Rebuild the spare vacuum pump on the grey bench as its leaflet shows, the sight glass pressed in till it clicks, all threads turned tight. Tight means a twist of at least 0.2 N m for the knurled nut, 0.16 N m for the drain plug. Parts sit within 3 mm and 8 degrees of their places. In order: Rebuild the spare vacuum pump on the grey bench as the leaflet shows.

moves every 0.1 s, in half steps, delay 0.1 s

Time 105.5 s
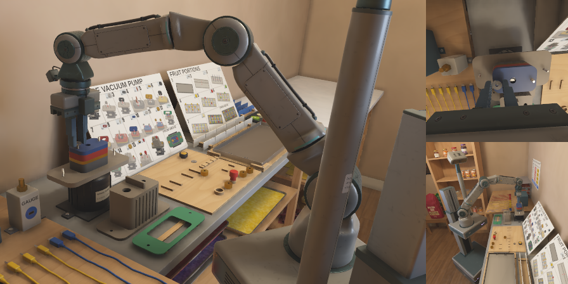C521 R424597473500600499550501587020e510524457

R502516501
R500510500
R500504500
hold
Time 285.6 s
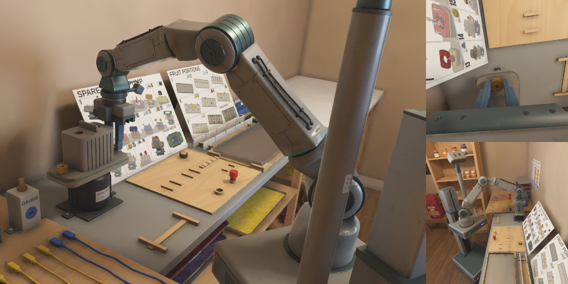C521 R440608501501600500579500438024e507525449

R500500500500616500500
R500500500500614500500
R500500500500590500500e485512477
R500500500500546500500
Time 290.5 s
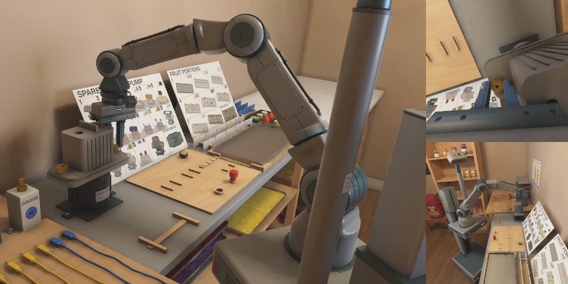C521 R440608500501600499418500442024e520524475

R500500500500614500500
R500500500500616500500
R500500500500616500500
R500500500500614500500
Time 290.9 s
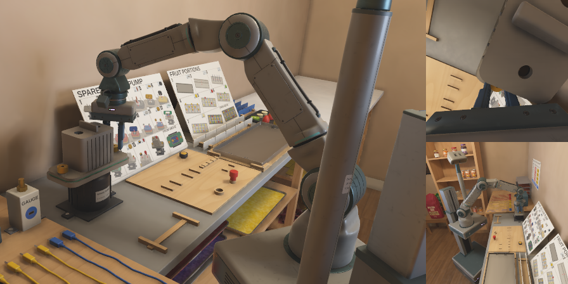C521 R440608500500600499402501521024e518523470

R500500500500614500500
R500500500500614500500
R500500500500614500500
R500500500500614500500
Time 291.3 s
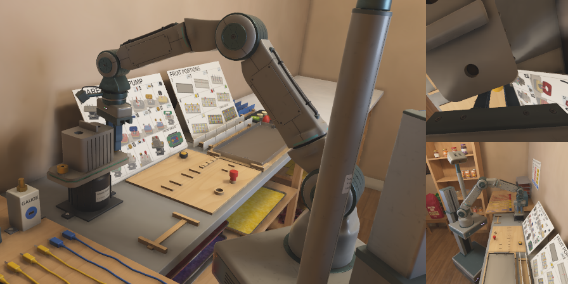C521 R440608500500600499440501580024e517522467

R502500501500614500500e486498471
R502500501500614500500
R502500501498614499500
R500500500498614499500
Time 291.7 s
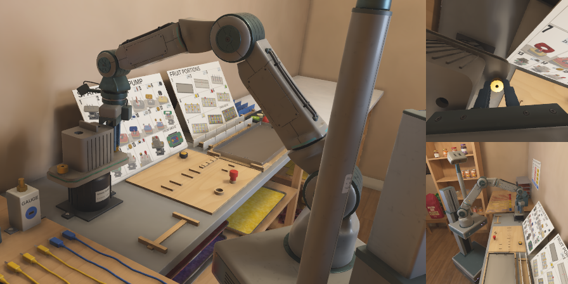C521 R440608501500600500518500598024e514522461

R500500500500614500500
R500500500500616500500
R500500500500616500500
R500500500500614500500
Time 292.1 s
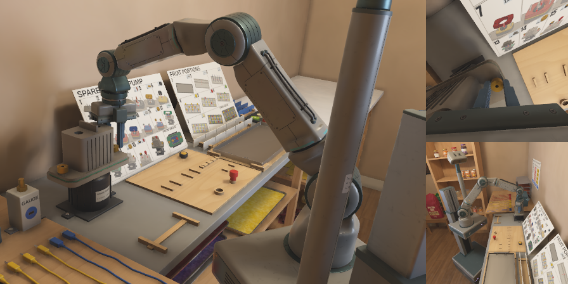C521 R440608501500600499590500544024e511523456

R500500500500614500500
R500500500500614500500e484508470
R500500500500614500500
R500500500500614500500
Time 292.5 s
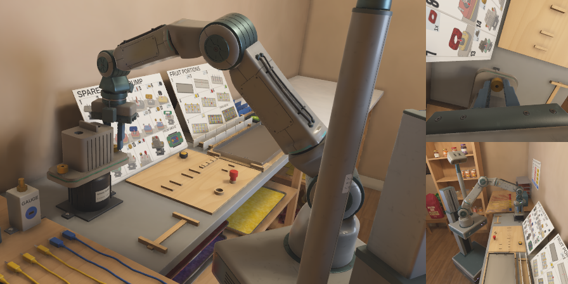C521 R440608501500600500597500474024e509524452

R500500500500614500500
R500500500500614500500
R500500500500614500500
R500500500500614500500
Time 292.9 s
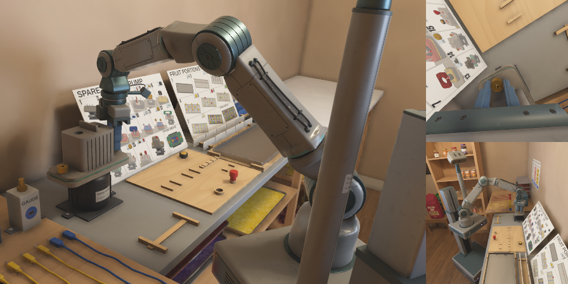C521 R440608501500600500538500408024e505526445

R500500500500590500500
R500500500500548500500
hold
hold
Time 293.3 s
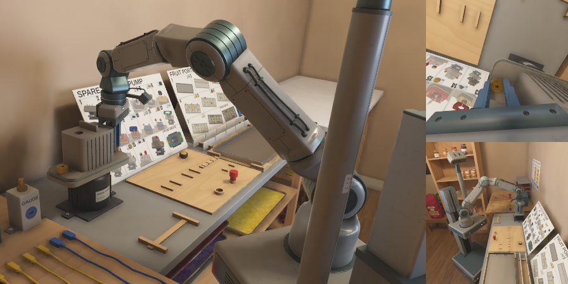C521 R440608501500600500487500401024e503528443

hold
R500500500500498500510
R500500500500498500508
hold
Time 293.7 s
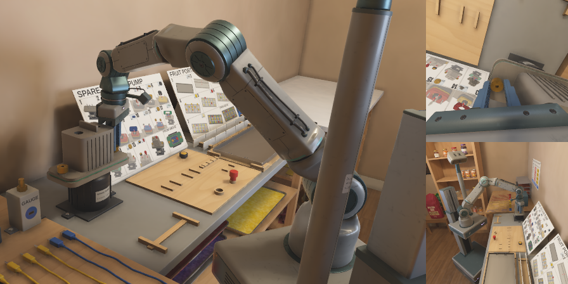C521 R440608501500600500488500401032e503528443

hold
R502500501500474500500
R500500500500428500500e506494510
R502500501500394500500
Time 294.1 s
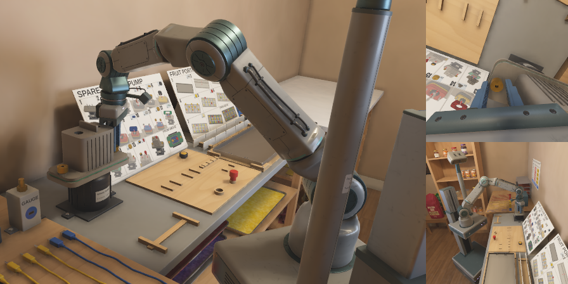C521 R440608501500600500510500401032e504527444

R500500500501380498500
R502498501500378500500
R500498500500378500500
R502500501500380500500
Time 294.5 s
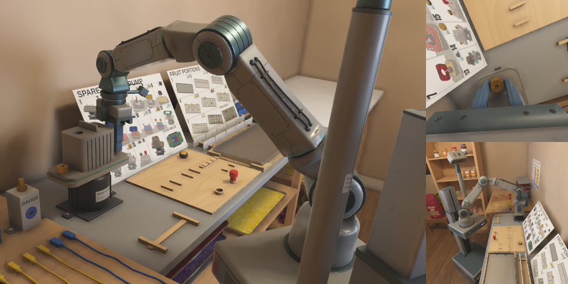C521 R440608501500600500583500444032e507524449

R500500500500380500500
R500500500500378500500
R500498500500378500500
R500498500500380500500
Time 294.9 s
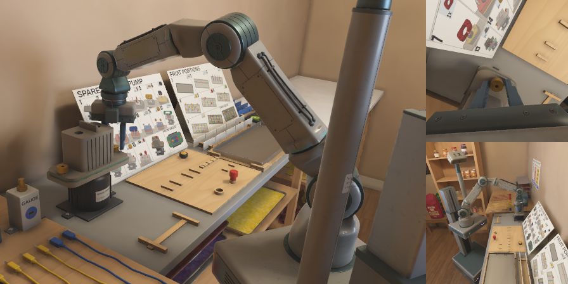C521 R440609501500600500599500516032e510523454

R500500500500380500500
R500500500500378500500e510498521
R500500500500378500500
R500500500500378500500
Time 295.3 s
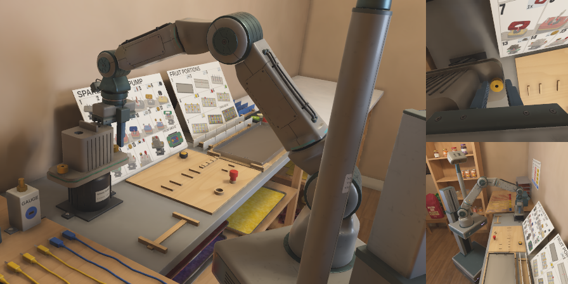C521 R440608500500600500541500591032e513522460

R502500501500380500500
R500500500500380500500
R501498498500378500500
R500500500500378500500
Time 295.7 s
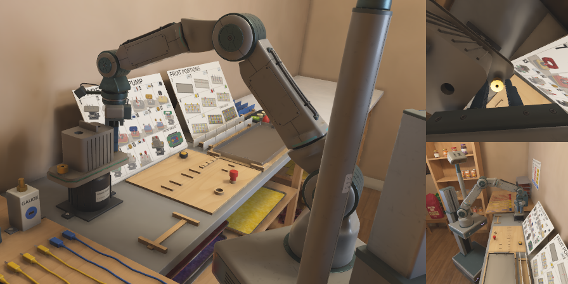C521 R440608500500600499457501590032e516522466

R500500500500380500500
R500500500500380500500
R500500500500378500500
R502500501500378500500
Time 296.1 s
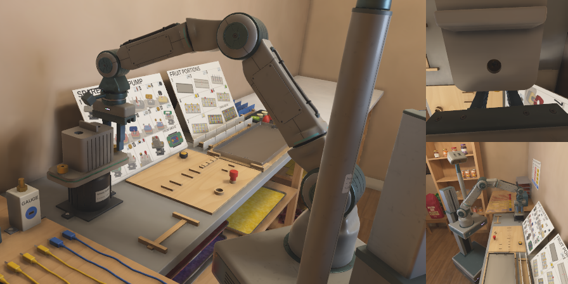C521 R440608500501600499403501525032e519523471

R500500500500378500500e508504520
R500500500500406500500
R501500498500452500500
hold
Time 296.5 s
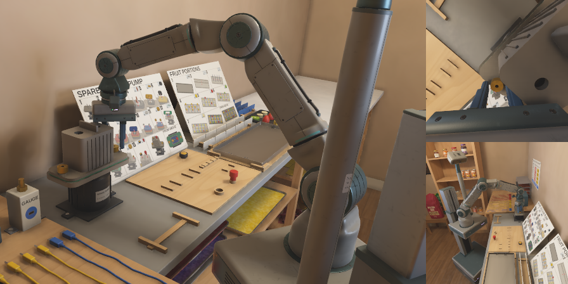C521 R440609500501600499408501462032e520524475

R500498500
hold
R500500500500500500500
R500500500500500500468
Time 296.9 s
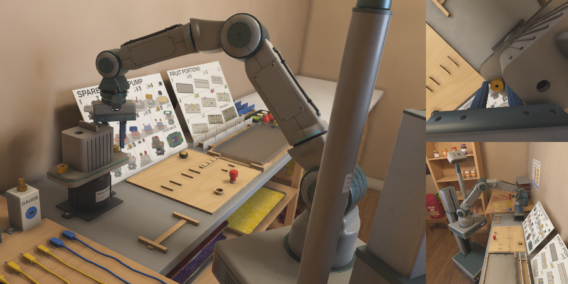C521 R440608500501600499408501461032e520524475

hold
hold
R500500500
R500500500500524500500
R500500500500566500500
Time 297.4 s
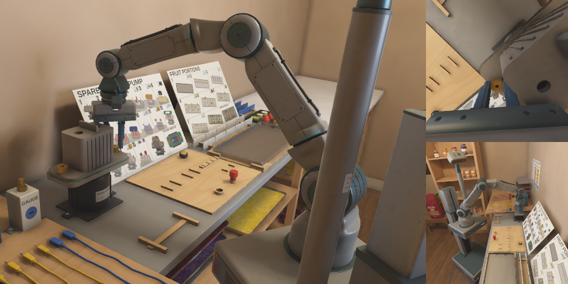C521 R440608500501600499408501461024e520524475

R500500500500598500500
R500500500500610500500
R500500500500612500500
R500500500500612500500
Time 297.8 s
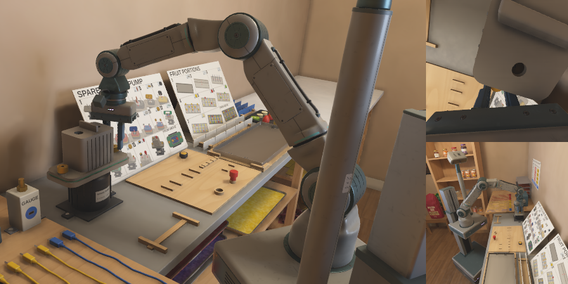C521 R440608500501600499405501530024e518523470

R500500500500612500500
R500500500500612500500
R500500500500612500500
R500500500501612498500
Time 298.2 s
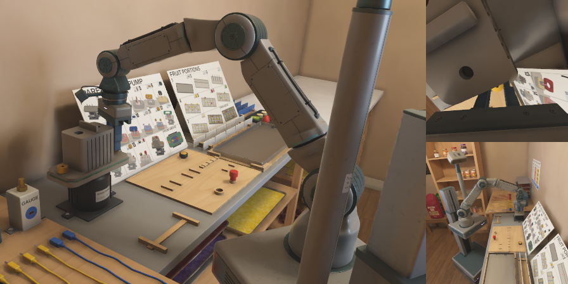C521 R440608500500600499456501590024e516522465

R500500500501612498500
R502500501500612500500e486500471
R502500501500612500500
R500500500500612500500
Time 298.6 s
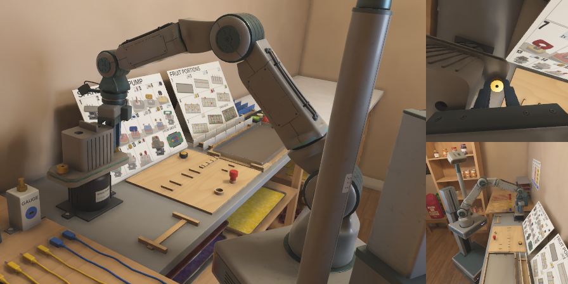C521 R440608501500600499534501594024e513522460

R500500500500612500500
R500500500500612500500
R500500500500612500500
R500500500500612500500
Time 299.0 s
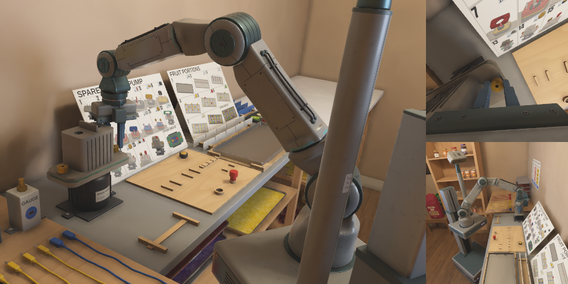C521 R440608501500600500591500541024e511523455

R500500500500612500500
R500500500500612500500
R500500500500614500500e483510471
R500500500500614500500
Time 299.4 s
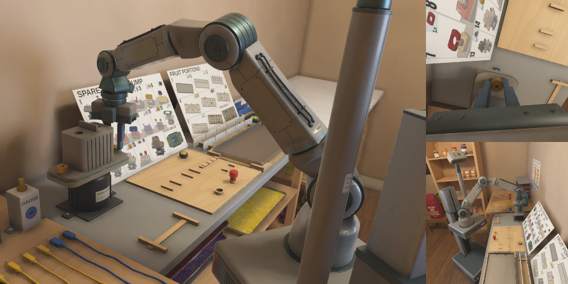C521 R440608501500600500596500472024e509524452

R500500500500614500500
R502500501500614500500
R502500501500588500500
R500500500500546500500
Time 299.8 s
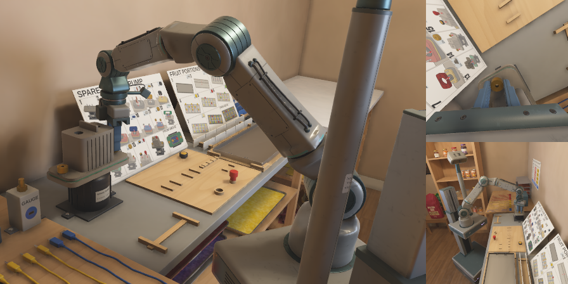C521 R440608501501600499538499408025e505526446

R500500500502514501500
hold
hold
R502500501500500500510
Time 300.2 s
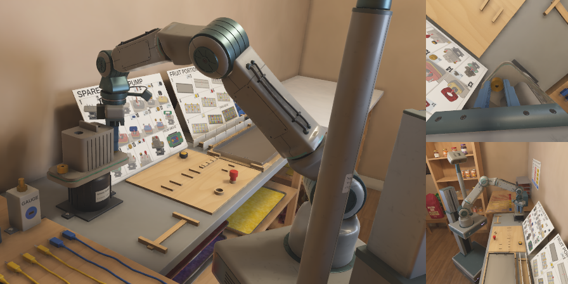C521 R440608501500600500527500404024e505526445

R502500501500500500509
hold
R500500500
R502490501
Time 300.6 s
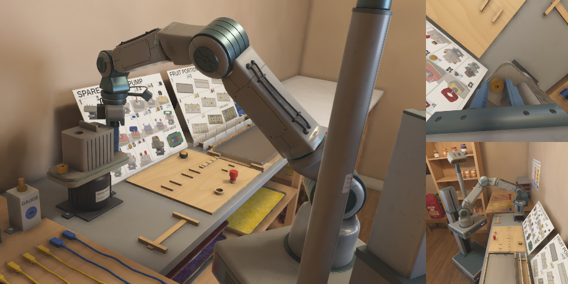C521 R440608501500600500527500404033e505526445

R503472504
R516466521
R535480551
R551500577
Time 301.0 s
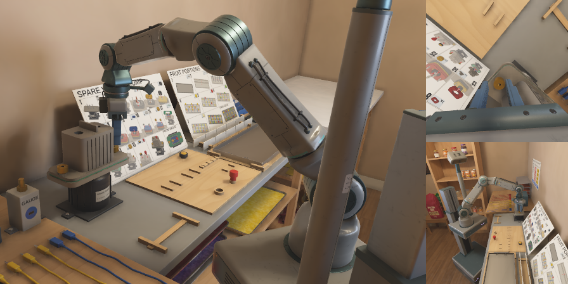C521 R444603505500600500527500404033e507525447

R559514587
R561524588
R563530589e502512546
R561532588
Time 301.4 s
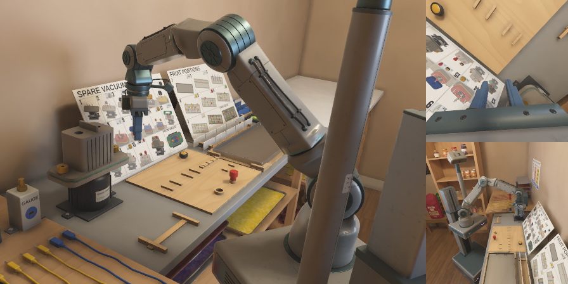C521 R454607521500600500527500404033e508525455

R561534588
R561536588
R559538587
R558540587
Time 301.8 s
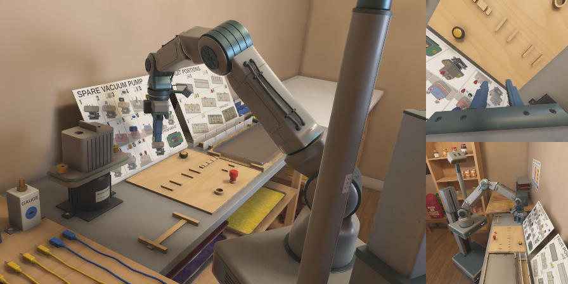C521 R468615542500600500527500404033e509530469

R560544586
R558546582
R552546575
R546544565
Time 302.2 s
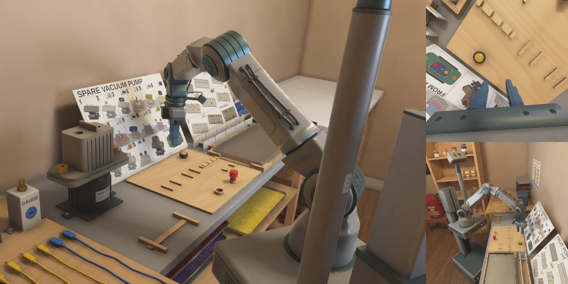C521 R480625559500600500527500404033e511537482

R538540554
R525536539
R515532523
R508520511
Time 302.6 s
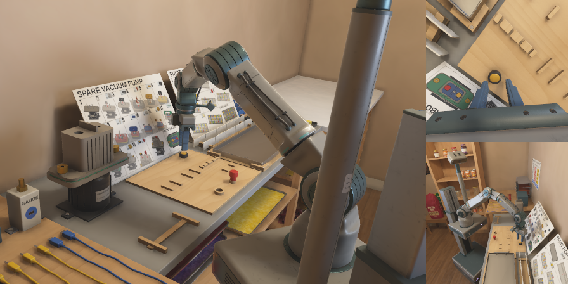C521 R486632568500600500527500404033e512543490

hold
R502502501
R500500500
hold
R500498500500500500506
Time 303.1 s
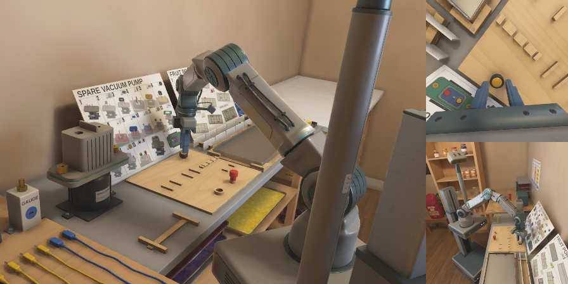C521 R486634568500600500527500404033e512543490

hold
hold
hold
R500506500
R500516500
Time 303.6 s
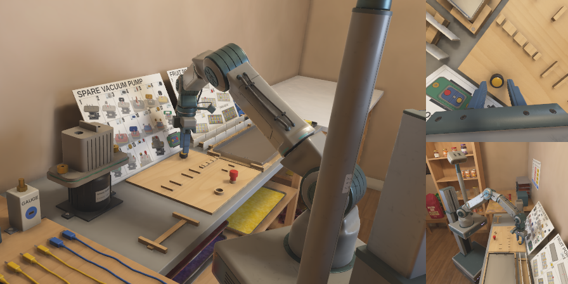C521 R486634568500600500527500404039e512543490

R500522500
R500520500
R500512500
hold
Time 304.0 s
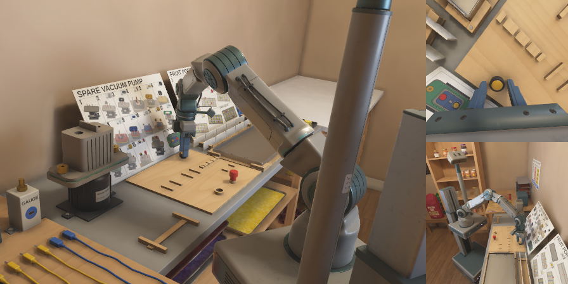C521 R486638568500600500527500404039e511545491

hold
R500500500
hold
R500500500500500500461
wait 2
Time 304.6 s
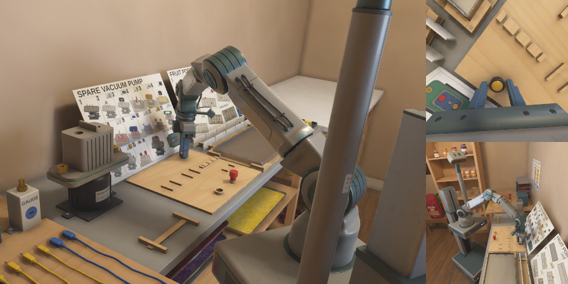C521 R486638568500600500527500404029e511545491

hold
R497490496500498500500
R495472488
R484452474500494500500
R469440454500490500500
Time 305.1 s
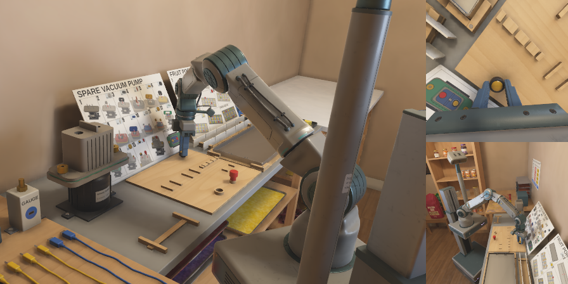C521 R485634567500600500528500404029e512542488

R458436437500484500500
R452434425500482500500e492454436
R450434422498482499500
R447434418498482499500
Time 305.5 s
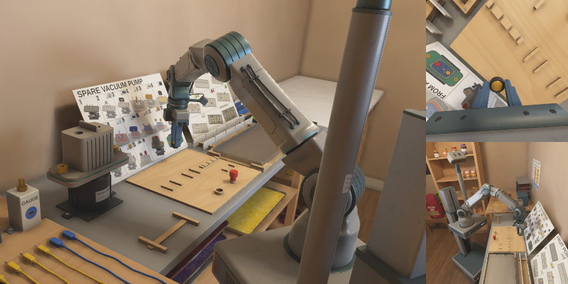C521 R477621554500600500539500408029e511532476

R447436418500482500500
R445438417500480500500
R445440417500480500500
R443440416498480499500
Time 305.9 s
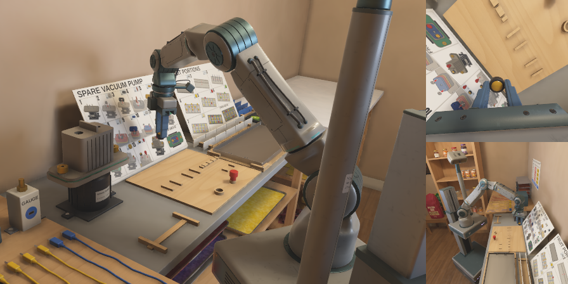C521 R465608536500600500551500414028e512525464

R444442414500480500500
R444444414500480500500
R444444414500480500500
R443446416498480499500
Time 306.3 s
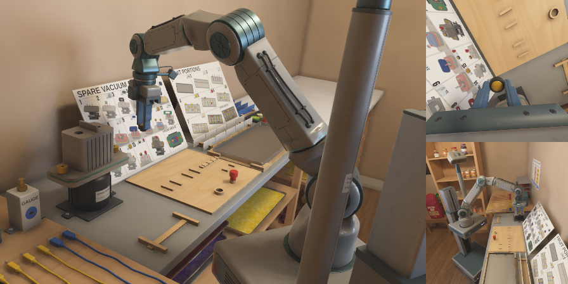C521 R454596519500600500563500422028e514520454

R442446413498480499500
R442448413500480500500
R443450412500480500500
R443454412500480500500
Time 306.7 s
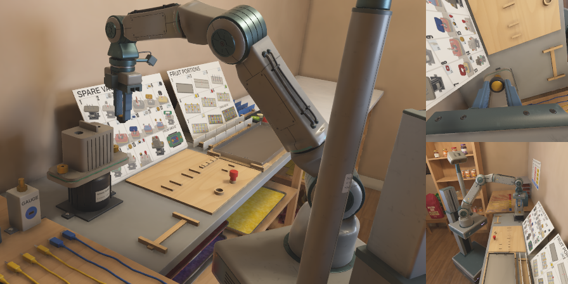C521 R442585501500600500574500432028e513520448

R442458413500480500500
R444462414500480500500
R450472422498482499500
R457488434498484499500
